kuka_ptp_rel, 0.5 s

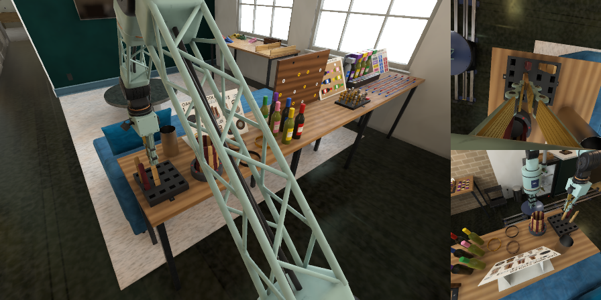R joints 2 44 92 0 44 -93, 873 -34 182, 0 0 -100, 100 1 0, 8. Torso joints 152. Base. Camera 51 159 810, 65 -47 -59, -59 -81 0

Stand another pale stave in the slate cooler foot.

PTP_REL {A1 0.25, A2 -3.24, A3 -1.69, A4 -0.03, A5 4.79, A6 0.21}
GRIP(0.0)
